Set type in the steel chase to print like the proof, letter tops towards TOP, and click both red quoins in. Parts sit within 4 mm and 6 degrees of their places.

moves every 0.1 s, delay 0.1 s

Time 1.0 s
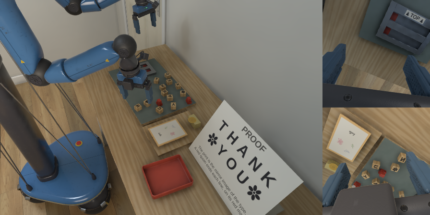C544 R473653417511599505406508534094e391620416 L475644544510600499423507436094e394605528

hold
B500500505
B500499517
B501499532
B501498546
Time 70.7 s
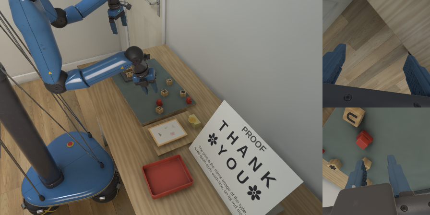C544 R485682460526595518404524515037e393643432 L432666589509600503456507410094e364628542

R517506460513539511500
R512506474511531509500
R506505487507522506500
R502502495503512503500
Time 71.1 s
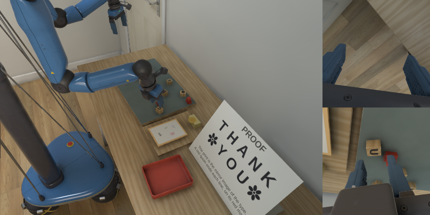C544 R491685445523595523424503564037e399643433 L432666589509600503456507410094e364628542

R500500499500504501500
hold
hold
R502513502
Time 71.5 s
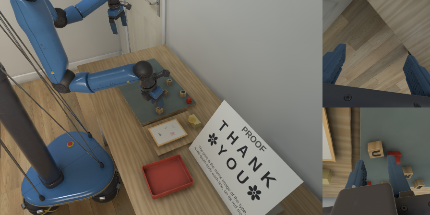C544 R491685444522595523428500570037e400643433 L432666590509600503456507410094e364628542

R503525504
R502525503
R501517501
R500508500
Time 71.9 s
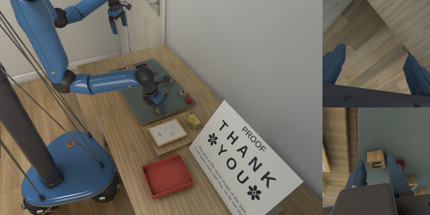C544 R493694446522595523428500570037e400643433 L432666589509600503456507410094e364628542

hold
hold
R500500500501500500463
hold
hold
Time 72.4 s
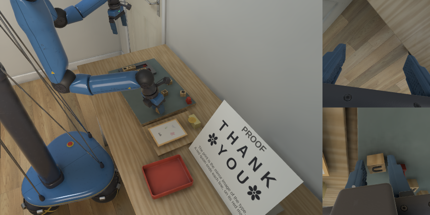C544 R492696446522595523428500570037e399643433 L432666589509600503456507410094e364627542

hold
hold
hold
R499497500
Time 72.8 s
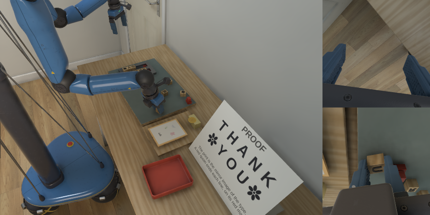C544 R493696446522595523428500570027e400643433 L432666589509600503456507410094e364628542

R499484500
R499472502498497500500
R496473512493481497500
R492480524488465495500
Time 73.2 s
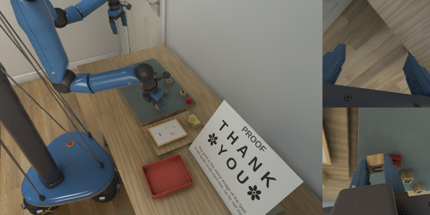C544 R492687447522595522424503565027e400643433 L432666589509600503456507410094e364627542

R488486536486459494500
R485490545487458494500
R482494551489458494500
R480496554491458494500
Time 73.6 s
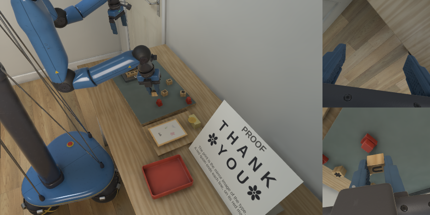C544 R486682464519597515402519506027e400643434 L432666590509600503456507410094e364628542

R480497555493458495500
R480498556494459496500
R480500556495459498500
R480502556496458501500
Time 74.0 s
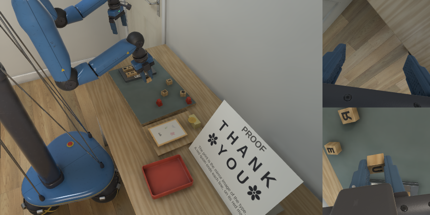C544 R477681489517597515421523444027e402643437 L432666589509600503456507410094e364627542

R481502557496458504500
R481503556495458508500
R482504553495458512500
R484505549495458515500
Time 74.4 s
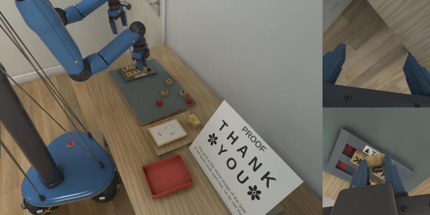C544 R469682513499599513471512405027e412641448 L432666589509600503456507410094e364628542

R486505541496460517500
R488506535498463517500
R491506524501469513500
R495505513504475508500
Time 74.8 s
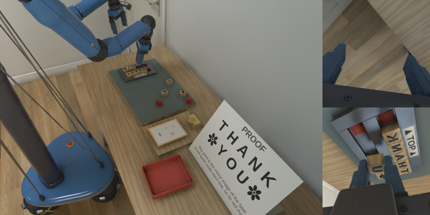C544 R463685531471596499528507404027e426630469 L432666590509600503456507410094e364628542

R498503505504486504500
R499501501501495501500
R500500499500499500500
hold
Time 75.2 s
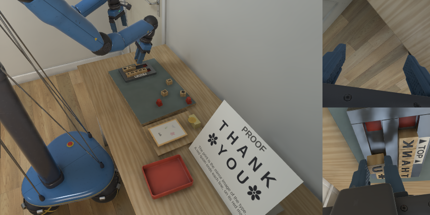C544 R462687533466594496544512411027e430626474 L432666589509600503456507410094e364628542

hold
hold
R500507500
R499513500
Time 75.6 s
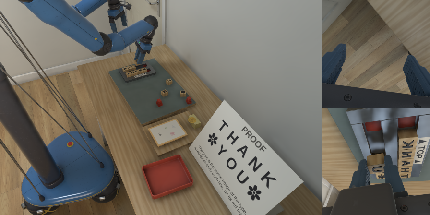C544 R462687533466594496544512411027e430626474 L432666590509600503456507410094e364628542

R499512500
R500508500
R500504499
R500502498500501499500
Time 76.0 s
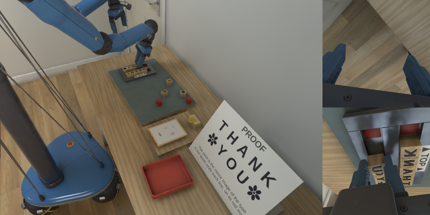C544 R462692533466594496544512411027e431626475 L432666590509600503456507410094e364627542

R500502499496501497500
R499503500493500496500
R498504500493500497500
R498504500494500498500
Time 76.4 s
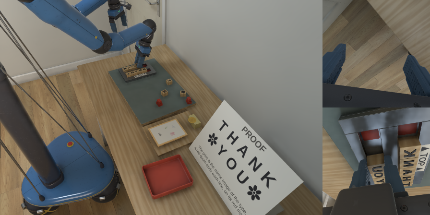C544 R461693533470595490544504410027e430625476 L432666589509600503456507410094e364627542

R498502500
hold
R499500499
hold
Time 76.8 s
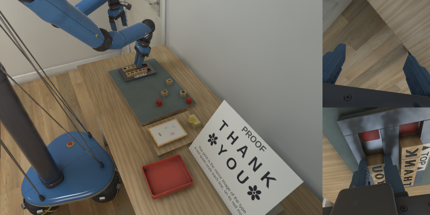C544 R461694533471595486544500410027e430624479 L432666590509600503456507410094e364628542

hold
R499500499500500500510
hold
hold
hold
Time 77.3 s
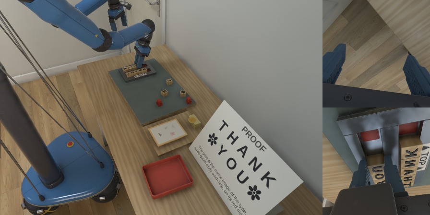C544 R461694533471595486544500410027e430624478 L432666590509600503456507410094e364628542

hold
hold
R500498501
R500489501
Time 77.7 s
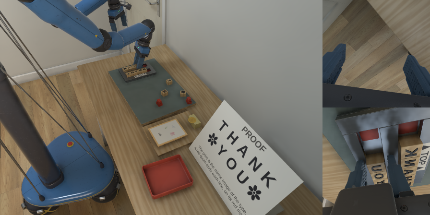C544 R461694533471595486544500410037e430624478 L432666589509600503456507410094e364628542

R502480499501499499500
R511481490508492494500
R520485481515486488500
R524486475518483485500
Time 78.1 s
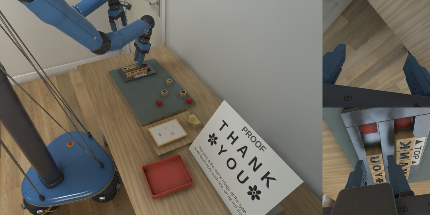C544 R463688532476597490549503413037e428627474 L432666590509600503456507410094e364627542

R533488468517481482500
R542492461515480479500
R546495458510480480500
R547496457505481483500
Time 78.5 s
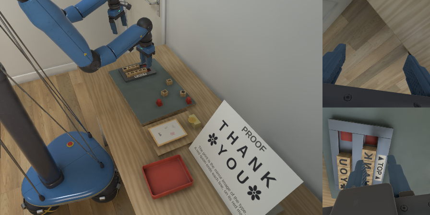C544 R477683518502599513572507431037e419638456 L432666589509600503456507410094e364627542

R547498458501481488500
R546499458498481493500
R546500459499481497500
R545501459501480500500
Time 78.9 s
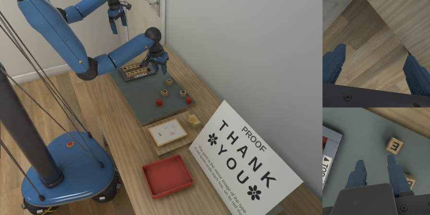C544 R497682499515597519590495456037e421639448 L432666590509600503456507410094e364628542

R543503460504479502500
R541504462508478504500
R532505470510479502500
R522506480509483500500
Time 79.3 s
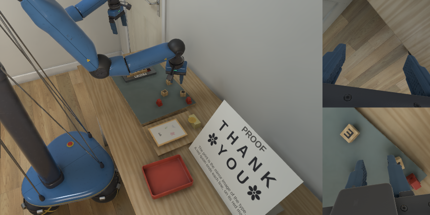C544 R517683481504595530599500487037e437633444 L432666590509600503456507410094e364628542

R510505490505490499500
R502501497501496499500
R499499500
hold
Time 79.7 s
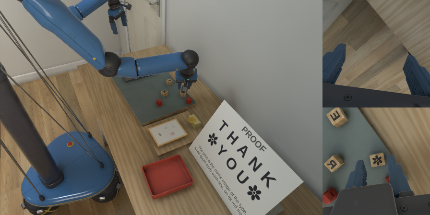C544 R523685475498592538600500504037e445629441 L432666589509600503456507410094e364628542

R499499500499500499540
R496493496493499492540
R491483491487498485540
R483472485482496480540
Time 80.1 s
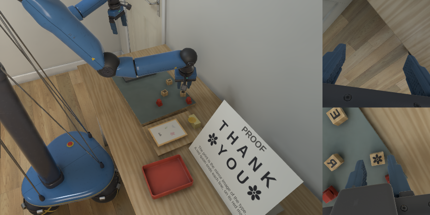C544 R522684475503594534600495505037e441631441 L432666589509600503456507410094e364627542

R478464480478495478540
R479467481478496481533
R484476485481496486500
R491487491487497492500
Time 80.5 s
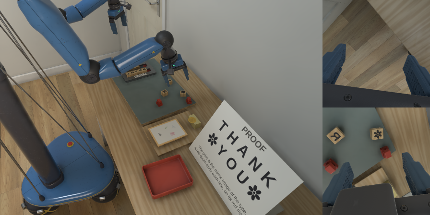C544 R514670467531595506593468517090e423639442 L432666590509600503456507410094e364627542

R498495496
hold
hold
R506508507508502506460
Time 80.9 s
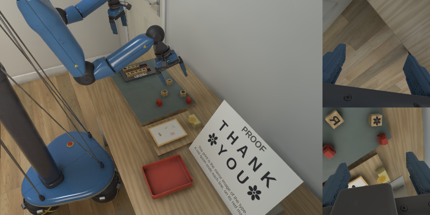C544 R512666465538592496590464523094e419640442 L432666589509600503456507410094e364627542

R513516514517504512460
R519526518521505517460
R522535520522505520460
R519533517520504520465
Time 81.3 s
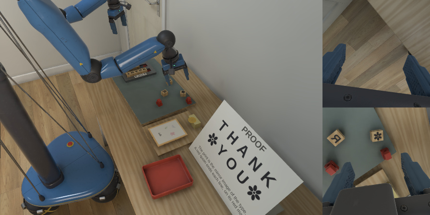C544 R517673470523596514596476512071e429637442 L432666590509600503456507410094e364628542

R512525512517503518500
R506514506511502512500
hold
hold
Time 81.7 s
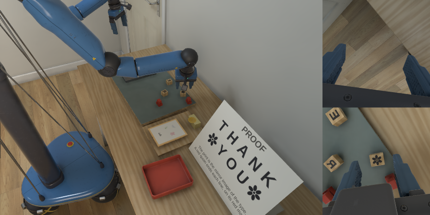C544 R523685476498593537600500504054e445629441 L433666589509600503456507410094e364628542

hold
hold
hold
hold
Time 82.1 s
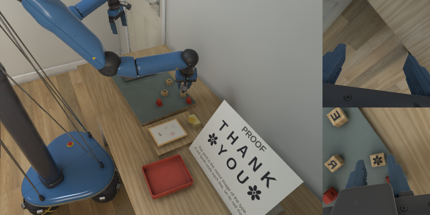C544 R523685475499593537600500504036e445629441 L432666589509600503456507410094e364628542

hold
R499513504
R499525508
R499524506
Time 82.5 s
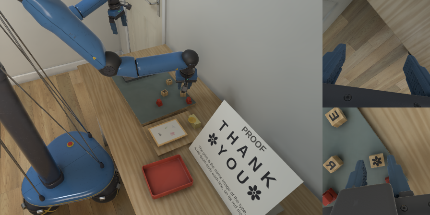C544 R523687476499593537600500504036e445629441 L432666589509600503456507410094e364627542

R500516502
R501508500
R500502499
hold
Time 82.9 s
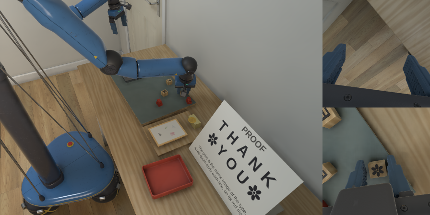C544 R523696478498593537600500504036e446628442 L432666590509600503456507410094e364628542

hold
R500499500500500500464
hold
hold
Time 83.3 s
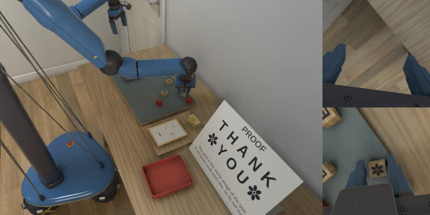C544 R523695478498593537600500504036e446628442 L432666589509600503456507410094e364628542

R500500500
hold
hold
R500497500
R500484500
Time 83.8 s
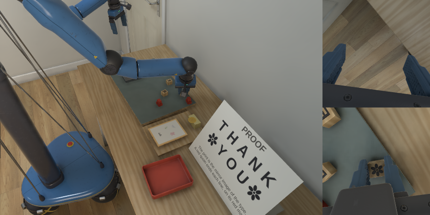C544 R523695478498593537600500504027e446628442 L432666589509600503456507410094e364628542

R498472502500502499500
R487472513497511497500
R475477526494522495500
R467484534494525494500
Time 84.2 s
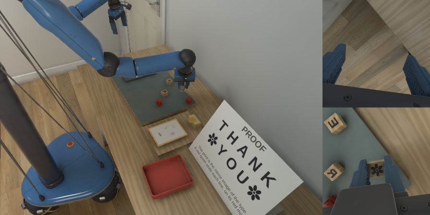C544 R521686480503593536600498496027e440631443 L433666589509600503456507410094e364627542

R463491539496523494500
R461496542499521497500
R461498542503520500500
R461499542505519502500
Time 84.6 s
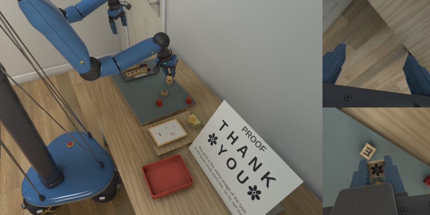C544 R505681497522594525592489462027e422639447 L432666590509600503456507410094e364627542

R460501543506519505500
R459502543508519506500
R459503543508519506500
R460505543507520506500
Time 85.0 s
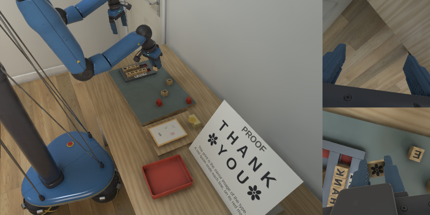C544 R487681516524593526577498436027e414640449 L432666589509600503456507410094e364627542

R461508541507521504500
R469510533506520503500
R479510522505518502500
R489506511503512501500
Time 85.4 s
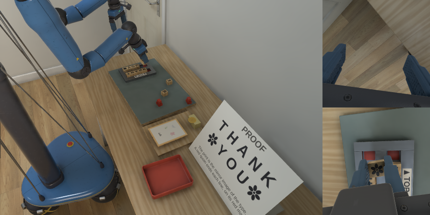C544 R471685533527592527553509416027e409640453 L432666590509600503456507410094e364628542

R497502503
hold
hold
hold
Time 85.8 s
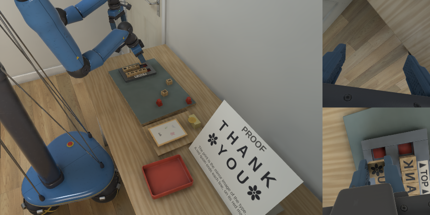C544 R468686536529592527544512411027e409640454 L432666589509600503456507410094e364628542

hold
R499507500501500500500
R499514500501500499500
R499513499
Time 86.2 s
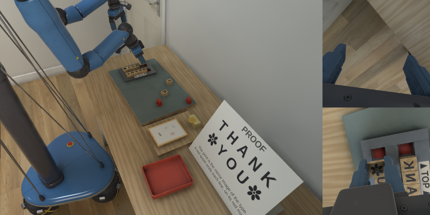C544 R468689536529592527544512411027e408640453 L432666590509600503456507410094e364627542

R499508499
R500504499
R500502498
R500502499496500498500
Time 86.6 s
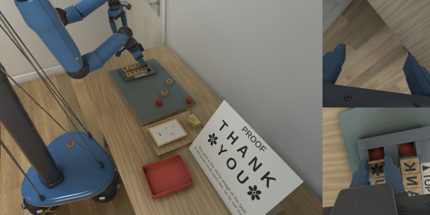C544 R468692536530591527544512411027e408641453 L432666589509600503456507410094e364628542

R499503500493500496500
R498504500493500496500
R498504500494500497500
R498502500
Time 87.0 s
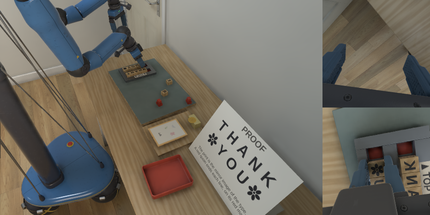C544 R467694536534592519544502410027e408640455 L432666590509600503456507410094e364628542

R498500500
R498500499
hold
hold
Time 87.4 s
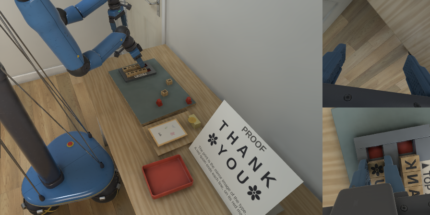C544 R467694536535592518544500410027e408640456 L432666590509600503456507410094e364627542

R499500499500500500510
R499500499500500500507
hold
hold
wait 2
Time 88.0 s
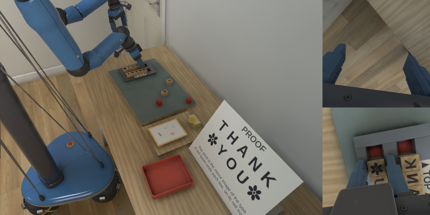C544 R467694536535592518544500410034e408640455 L432666589509600503456507410094e364628542

R500498500
R500489500
R501480497500500501500
R507478480500499504500
R514480461501498507500
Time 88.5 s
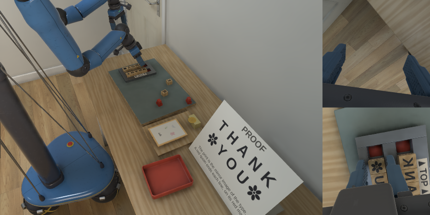C544 R467689535535592518544501410034e408640455 L432666590509600503456507410094e364627542

R518485451501498507500
R519491447500498505500
R519495446498499503500
R518497446497499502500
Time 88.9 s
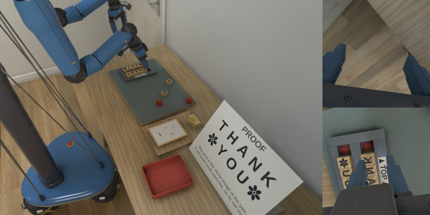C544 R474683515525595520547506412034e407642445 L432666589509600503456507410094e364628542

R519498446496499501500
R519499445495500501500
R519501444494500503500
R520502445492499505500
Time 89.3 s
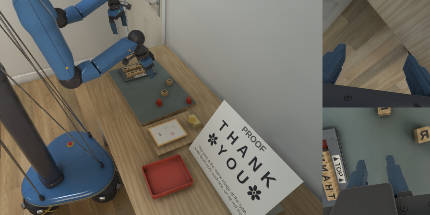C544 R482682491522596515548503412034e404643439 L432666590509600503456507410094e364628542

R520503445491499509500
R520504447491499512500
R516507458493499512500
R510508472495499510500
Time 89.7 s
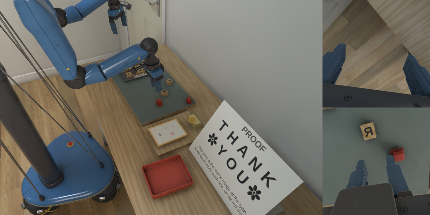C544 R491683467509599505550500413034e411642439 L432666589509600503456507410094e364628542

R505504486
hold
R500499499499500500500
hold
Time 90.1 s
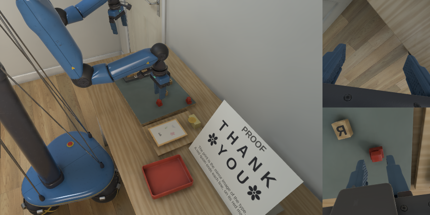C544 R494685459500600501550501414034e417641439 L432666589509600503456507410094e364628542

R500502500500500500494
R500514501
R500526500500499500500
R500524500
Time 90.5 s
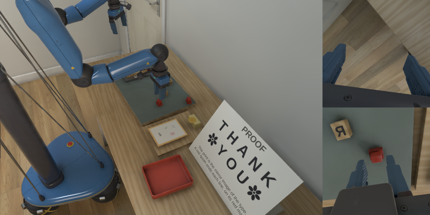C544 R494689459500600500551500414034e417641439 L432666589509600503456507410094e364628542

R500517500
R500508500
hold
R500500500
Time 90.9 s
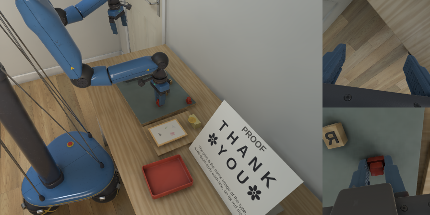C544 R494696459500600500551500414028e416641439 L432666589509600503456507410094e364628542

hold
hold
hold
R500499500500500500472
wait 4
